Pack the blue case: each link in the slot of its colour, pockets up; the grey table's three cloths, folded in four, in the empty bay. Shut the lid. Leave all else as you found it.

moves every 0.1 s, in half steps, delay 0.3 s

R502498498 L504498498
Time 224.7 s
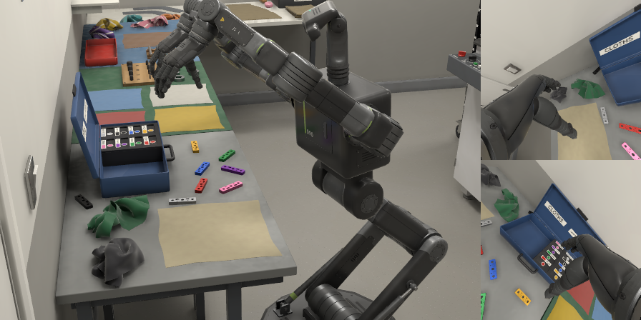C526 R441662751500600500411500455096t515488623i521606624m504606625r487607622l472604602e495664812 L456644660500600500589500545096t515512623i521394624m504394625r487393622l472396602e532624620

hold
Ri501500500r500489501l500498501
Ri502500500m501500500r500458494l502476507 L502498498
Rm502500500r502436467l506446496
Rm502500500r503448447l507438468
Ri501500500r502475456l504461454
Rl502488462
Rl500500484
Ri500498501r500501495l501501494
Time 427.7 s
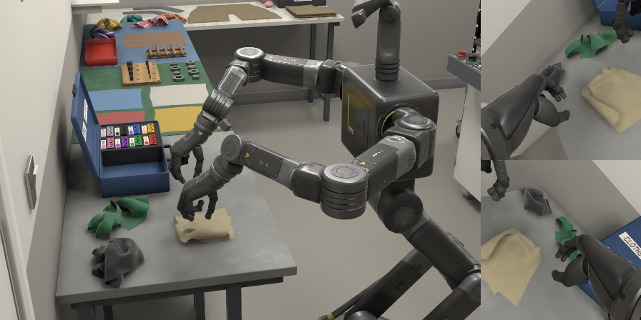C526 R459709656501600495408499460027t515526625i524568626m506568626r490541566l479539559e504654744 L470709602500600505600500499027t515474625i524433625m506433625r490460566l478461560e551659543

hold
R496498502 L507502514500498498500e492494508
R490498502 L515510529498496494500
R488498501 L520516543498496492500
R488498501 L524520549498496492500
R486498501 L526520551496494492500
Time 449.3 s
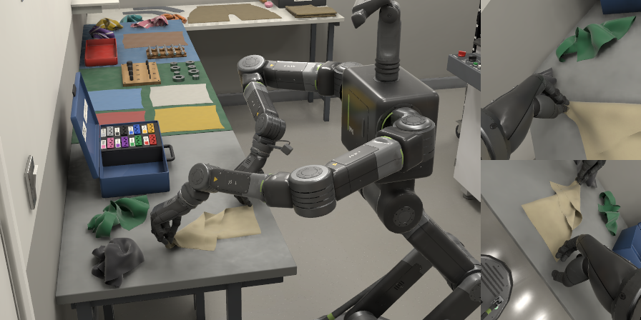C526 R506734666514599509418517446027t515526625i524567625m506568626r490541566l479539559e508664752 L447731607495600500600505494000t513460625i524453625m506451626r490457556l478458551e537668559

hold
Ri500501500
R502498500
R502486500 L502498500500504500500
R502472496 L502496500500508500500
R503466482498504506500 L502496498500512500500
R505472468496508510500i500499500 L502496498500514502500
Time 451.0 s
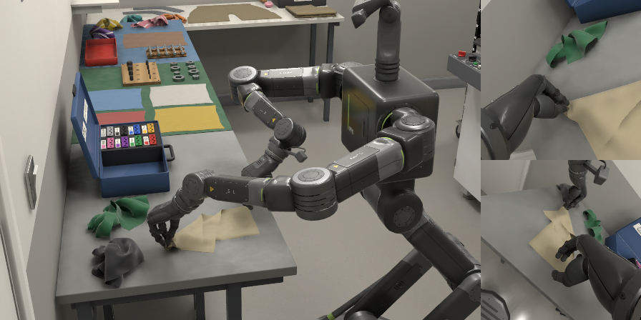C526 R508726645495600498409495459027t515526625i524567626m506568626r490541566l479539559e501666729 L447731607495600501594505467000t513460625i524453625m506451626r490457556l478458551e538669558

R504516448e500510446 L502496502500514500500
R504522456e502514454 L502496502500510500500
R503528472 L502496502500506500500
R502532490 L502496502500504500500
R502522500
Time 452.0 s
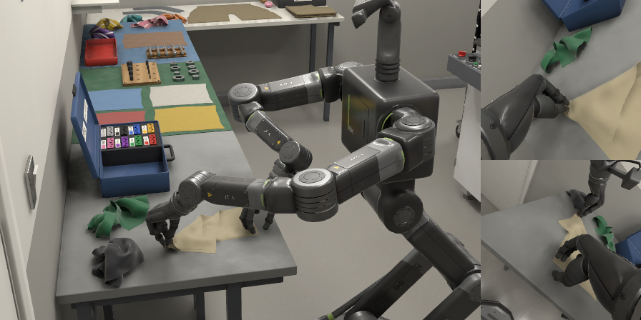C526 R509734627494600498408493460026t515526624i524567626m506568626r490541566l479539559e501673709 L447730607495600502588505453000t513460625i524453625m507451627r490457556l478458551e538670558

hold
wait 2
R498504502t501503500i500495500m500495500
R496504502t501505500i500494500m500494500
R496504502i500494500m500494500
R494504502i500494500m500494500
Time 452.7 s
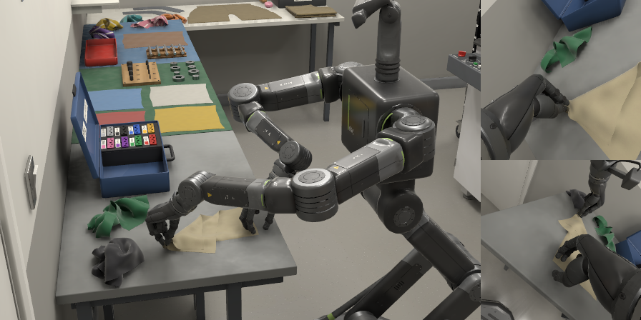C526 R509734627494600498408494460026t515526624i524567626m506568626r490541566l479539559e501673709 L447730607495600502588505452000t513459625i524453625m507451627r490457556l478458551e538670558

R494504500t500505500i500494500m500494500
R494504500t500505500i500494500m500494500
R494504502t500506500i500494500m500494500
R494504502t500507499i500494499m500494499
R494504502t500507499i500493499m500494499
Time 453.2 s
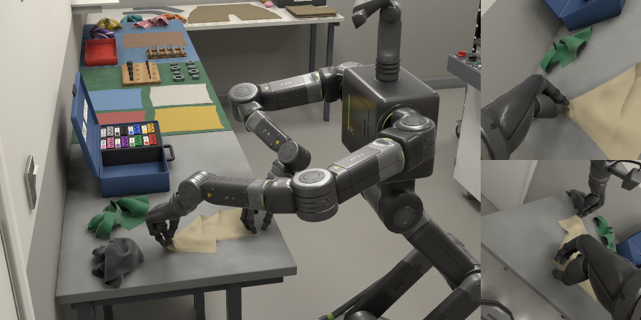C526 R508734627494600498408494460015t515529625i524559626m506559626r490541566l479539559e501673709 L447731607495600502588505452000t513459625i524453625m507451627r490457556l478458551e538670558

R496504500t500507500i500494499m500494500
R496504502i500495499m500495500
R496504502t500505500
R496504502t501507500
R494504502t501509499 Lm497520487
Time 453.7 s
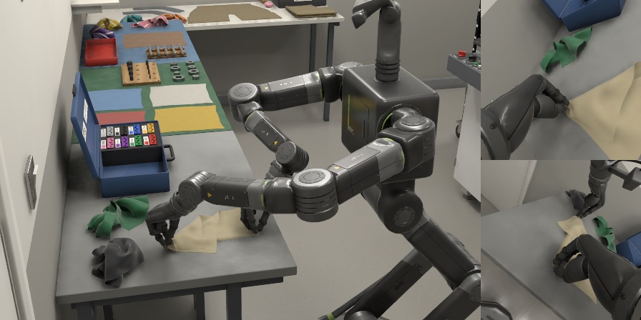C526 R507734626494600498408494460000t515536624i524549625m506550625r490541566l479539559e501673709 L447730607495600502588506453000t512459625i524453625m507450627r490457556l478458551e538670558

R496504502t501509499
Rt501511497i499497499m499496498
Rt502523490i496491496m498490494r500500498l500501498
Rt504534482i494485493m498484490r500500497l501500497
Rt505536480i493483492m497484490l501501497
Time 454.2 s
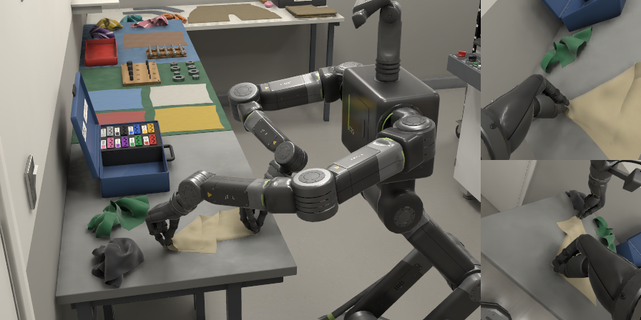C526 R506734626494600498409494460000t515539626i524547625m507548626r490541566l479539559e501673709 L447730607495600502588505453000t512459625i524453625m507450627r490457556l478458551e538670558

Rr500500497l501501497
Rr500500497
Rl500500498
Rr500501497l500500498
Rl500500498
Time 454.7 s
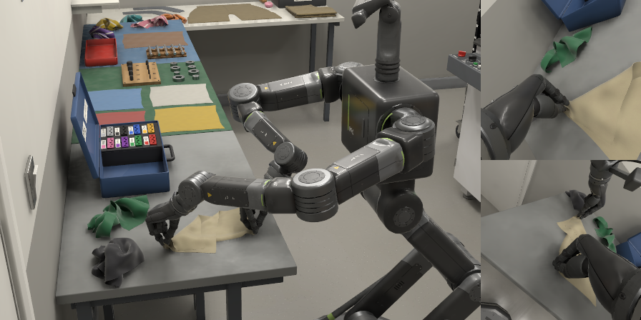C526 R506734626494600498408493460000t515544624i524546624m506545624r490541563l479540556e501673709 L447730607495600502588505453000t512458625i524453625m507450627r490457556l478458551e538670558

Rr500501497l500501498
Rr500501497l500501498
hold
Rr500501498l500501499
hold
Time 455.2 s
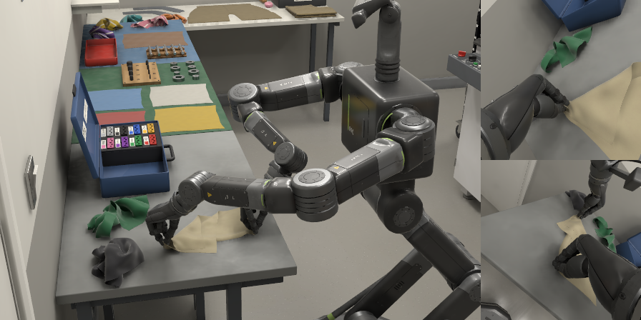C526 R506734626494600498409493460000t515544624i524546624m506544624r490542558l478541552e501673709 L447730607495600502588505453000t512458625i524453625m507450627r490457556l478458551e538670558

R500494502
R500488502
R500480502
R502476504e498482502
R502476502
R502478502
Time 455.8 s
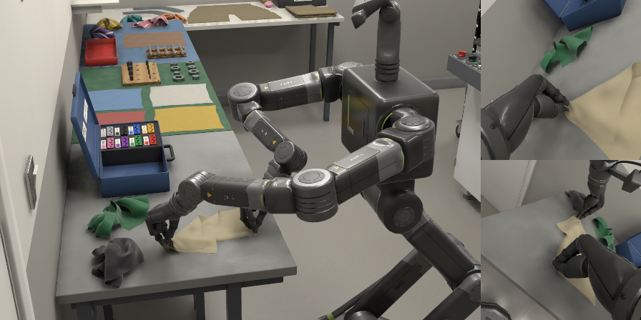C526 R505733626494600498408494460000t515544624i524546624m506544624r490543556l478542551e501673709 L447730607495600502588505453000t512458625i524453625m507450627r490457556l478458551e538670558

Rt500499500i499504501m500506501r500499503l501499502
R502492502r500498506l501498505
Rr500498507l501498506
Rt501516494i498493497m500495497r500500501l500500501
Rt501515495i498493497r500500497l501501498
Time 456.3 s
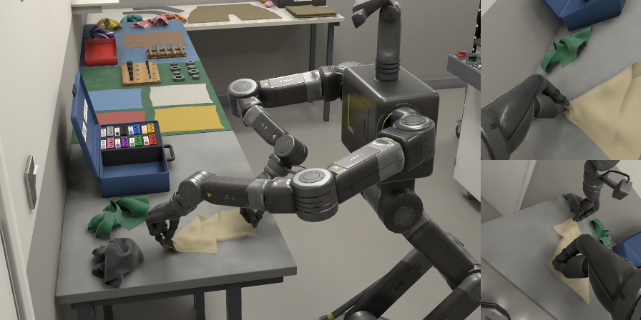C526 R505729626494600498408493460000t516543624i524549625m506547625r490542557l478541552e500670709 L447730607495600502588505453000t512458625i524453625m507450627r490457556l478458551e538670558

Rt501506498i500497499m499499500r500500497
Rt500501499i500499500m499501501r500501497l500501498
Ri500499500r500501500l500500501
R500500504r500500502
Rl500499502
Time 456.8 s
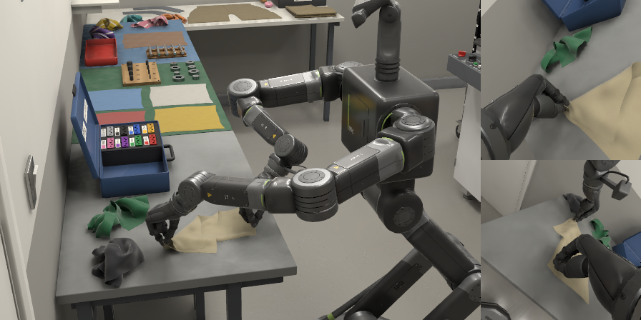C526 R506729626494600498408493460000t516544624i524551626m506549625r490541559l479541553e500670709 L447730607495600502588505453000t512458625i524453625m507450627r490457556l478458551e538670558

Rt500503499
Ri499498499
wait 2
R502498500500502500500t500502499i500500499m500501500
Rt500494500i501507501m500508501r500500502l501500502
R502498502500504498500t500485500i501514501m500514501r500499504l501499504
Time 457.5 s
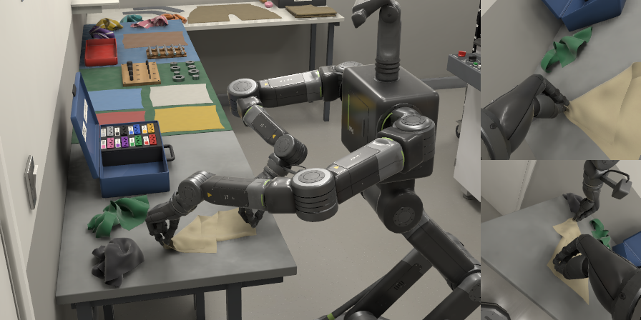C526 R505729626494600498408493460000t516543624i524551626m506550625r490541561l478540555e500670710 L447730607495600502588505453000t512458625i524453625m507450627r490457556l478458551e538670558

Rt500481500i500517500m500518501r500499505
R500500502500504500500i500513500m500513500r500499503
R500500502500504500500t500493500i499507499l500500501
R500500502i499502500
R500500502500504500500t499500501
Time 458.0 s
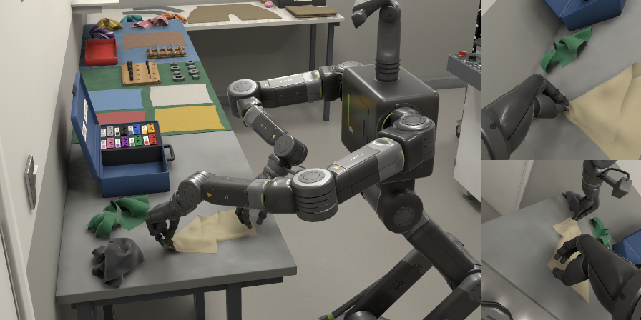C526 R505729626495600498408494462022t516528624i525565626m506565626r490540565l479539559e500670709 L447730607495600502588505453000t512458625i524453625m507450627r490457556l478458551e538670558

R500500502500504500500
R500500502500504500500
Rm501499499
R502498502500504500500
R502498502
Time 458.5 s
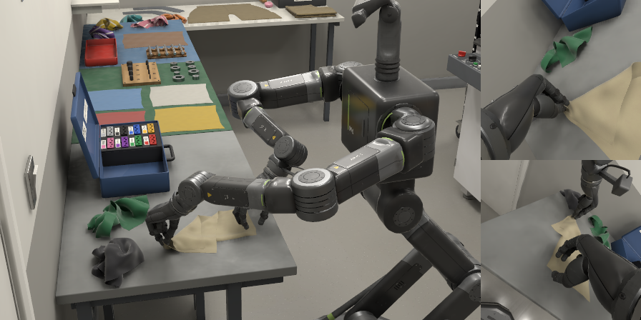C526 R505730626495600498406495466030t515524624i524569626m506569626r490540566l479539559e500671708 L447730607495600502588505453000t512458625i524453625m507450627r490457556l478458551e538670558

R500500502500504498500
hold
R500498502500504500500
R502498502
R502498502500502500500
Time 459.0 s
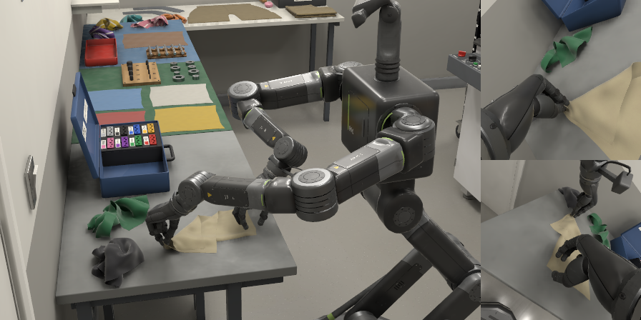C526 R505730627496600499405496469029t515524625i524569626m507568625r490540566l479539559e501671708 L447730607495600502588505453000t512458625i524453625m507450627r490457556l478458551e538670558

hold
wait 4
R502508502
R502518502
R502524502
R502522502
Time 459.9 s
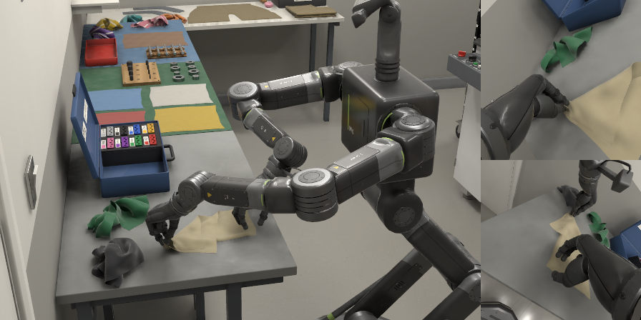C526 R505730627496600499405496470029t515524625i524569626m507568625r490540566l479539559e501671707 L447730607495600502588505453000t512458625i524453625m507450627r490457556l478458551e538670558

Re500502498
R502504502
R500504502t501500500
hold
hold
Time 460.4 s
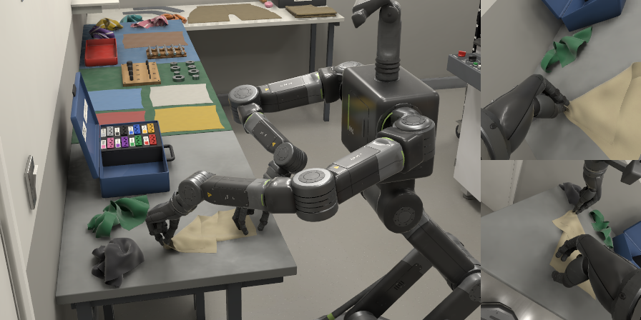C526 R505734627496600499405496470029t514525624i524569626m507568625r490540566l479539559e501674707 L447730607495600502588505453000t512458625i524453625m507450627r490457556l478458551e538670558

R498504502t501505500i500494499m500496500
R496504502
R496504502i500494500m500496500
R494504502t501506499i500496500m500496500
R494504502t501506499i500496500m500496500
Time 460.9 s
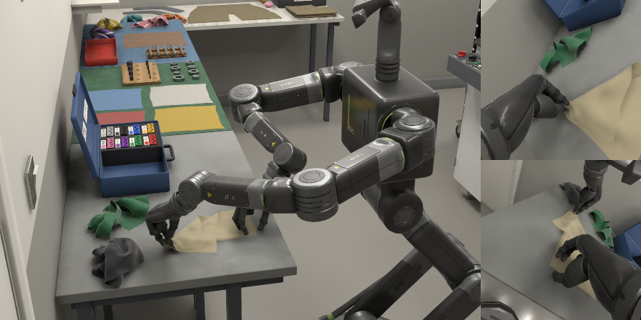C526 R504734626496600499405496470028t514524625i524566625m507567625r490540566l479539559e501673707 L447730607495600502588505453000t512458625i524453625m507450627r490457556l478458551e538670558

R494504502t501506500i500495500m500496500
R494504500i500496500m500495500
R494504500t500504500i500495500
R494504502t500507500i500495500m500495500
R494504502t501508499i500495500m500495500
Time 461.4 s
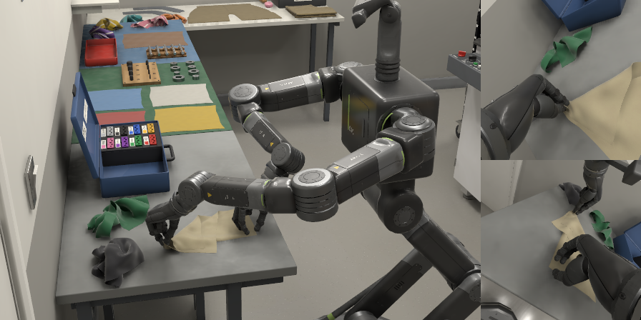C526 R503734626496600499405496470016t515529624i524559625m507560625r490540566l479539559e501673707 L447730607495600502588505453000t512458625i524453625m507450627r490457556l478458551e538670558

R494504502t501507499i500495500m500495500
R494504502t500507499i500495499m500495500
R496504502t500506500i499494499m500495500
R496504502t500507500m500495500
Rt500508499m500495500
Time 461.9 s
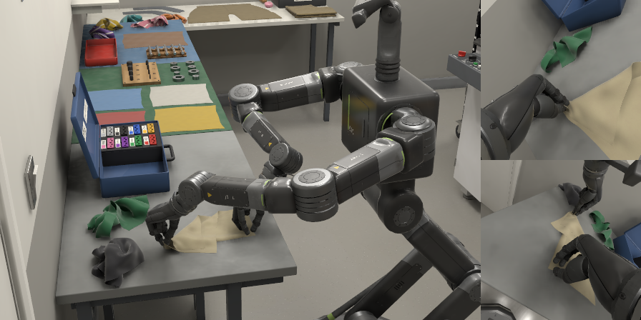C526 R502734626496600499405496470004t515534625i524552626m507553625r490540566l479539559e501673707 L447730607495600502588505453000t512458625i524453625m507450627r490457556l478458551e538670558

R498506502t500511499
Rt501514496i499497499m499495497
Rt503528489i497491496m498489493r500501498l500500498
Rt505539481i495486493m497482489r500500497
Rt505540479i495486493m496480488l501500497
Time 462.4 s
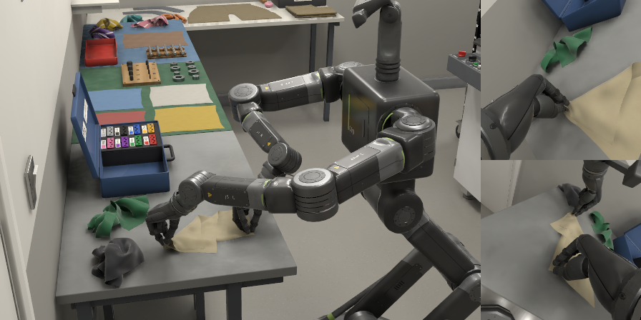C526 R501734625496600499405496470000t514534627i523547625m507550627r490540566l479539559e501673707 L447730607495600502588505453000t512458625i524453625m507450627r490457556l478458551e538670558

Rt506537481r500500497
Rr500500497l501501498
Rl500500498
R502498504r500500497l500500498 L500492502
R504486506l500500498 L500480504
R504470506r499501497l500501498 L500472506
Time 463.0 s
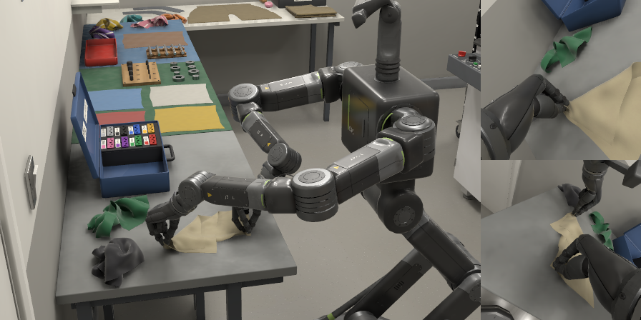C526 R501734625495600499405495470000t514541624i523543623m507550626r491540561l479539556e501673707 L447730607495600502588505453000t512458625i524453625m507450627r490457556l478458551e538670558

R506456506l500501498e496472506 L502470508
R506454506 L504472508
R504464506r500501499l500501499 L502474506
R502476504l500501499 L502482504
Rr500501499
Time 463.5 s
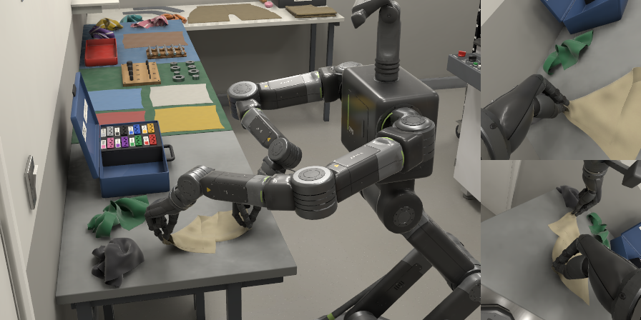C526 R501729626496600499405496470000t514541624i523543623m507551626r490540558l479540553e500670708 L446726607495600502588505453000t512458625i524453625m507450627r490457556l478458551e538668558

Rr500501499
Rr500502499
R502498502
hold
hold
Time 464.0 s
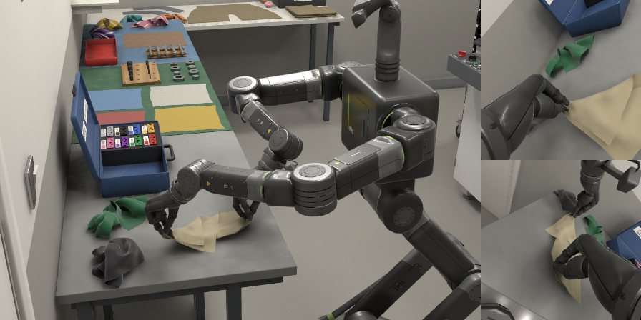C526 R501724626496600499405496470000t514541624i523543623m507551626r490543556l478541551e500667709 L447723608495600502588505453000t512458625i524453625m507450627r490457556l478458551e538666557

hold
hold
L502496504
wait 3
R502484506 L500484508
R501468512 L497470518
R501450520 L495452528
R503438526e497464524 L492442534
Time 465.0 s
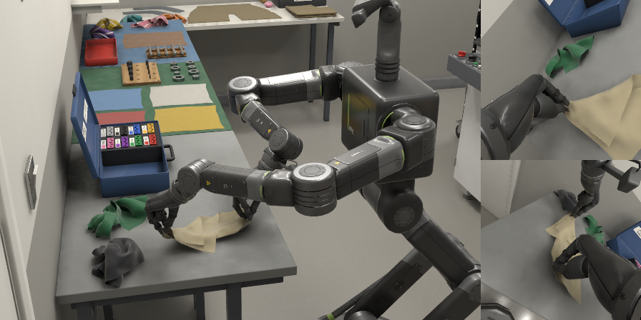C526 R501724627496600499405496470000t514541624i523543623m507551626r490543556l478541551e500667709 L447723608495600502588505453000t512458625i524453625m507450627r490457556l478458551e537666558

R501428532e496456534 L490430540
R500426536e498456536 L490430546500498500500e481460531
R500430542e502460542 L490432552500492500500
R500432548e504464552 L489434556500488500500
R498438554e508464554 L489440560500486500500
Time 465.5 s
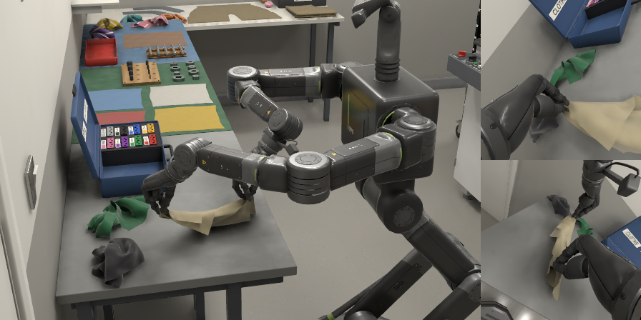C526 R501710632495600499405495470000t514541624i523543623m507551627r490543556l478541551e499660714 L444710616495600502588505453000t512458625i524453625m507450627r490457556l478458551e535661561

R498444554 L489444562500484500500
R498450548 L489448556500486500500
R500462538 L492458546500488500500
R501472526 L495470532500490500500
R501480518 L497480520
